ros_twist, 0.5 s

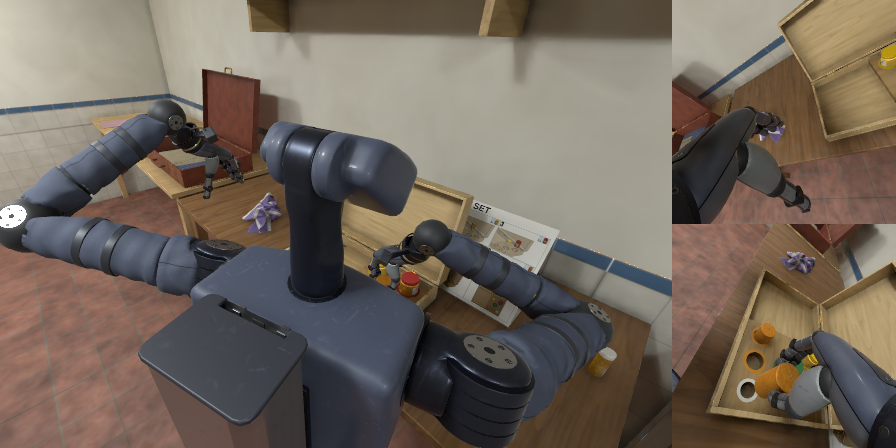R 368 2 167, -1 0 -100, 51 86 0, 34, tips 15 23 124, 24 71 125, 6 73 125, -10 43 56, -22 42 51. L 310 453 354, 0 0 -100, -100 0 0, 96, tips 15 12 123, 21 -106 124, 4 -106 125, -13 -107 122, -28 -104 102. Base. Camera -229 -176 708, 76 40 -51, 48 -88 2

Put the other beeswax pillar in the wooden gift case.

right_twist: {linear: {x: 0.034, y: 0.132, z: -0.073}, angular: {x: 0.00, y: 0.00, z: -0.34}}
right_gripper: {position: 0.019}
right_thumb: {thumb_x: 0.000, thumb_y: 0.000, thumb_z: 0.000}
right_index: {index_x: 0.000, index_y: 0.000, index_z: 0.000}
right_middle: {middle_x: 0.000, middle_y: 0.000, middle_z: 0.000}
right_ring: {ring_x: 0.000, ring_y: 0.000, ring_z: 0.000}
right_little: {little_x: 0.000, little_y: 0.000, little_z: 0.000}
left_twist: {linear: {x: 0.000, y: 0.001, z: 0.000}, angular: {x: 0.00, y: 0.00, z: 0.00}}
left_gripper: {position: 0.096}
left_thumb: {thumb_x: 0.000, thumb_y: 0.000, thumb_z: 0.000}
left_index: {index_x: 0.000, index_y: 0.000, index_z: 0.000}
left_middle: {middle_x: 0.000, middle_y: 0.000, middle_z: 0.000}
left_ring: {ring_x: 0.000, ring_y: 0.000, ring_z: 0.000}
left_little: {little_x: 0.000, little_y: 0.000, little_z: 0.000}
cmd_vel: {linear: {x: 0.000, y: 0.000}, angular: {z: 0.000}}
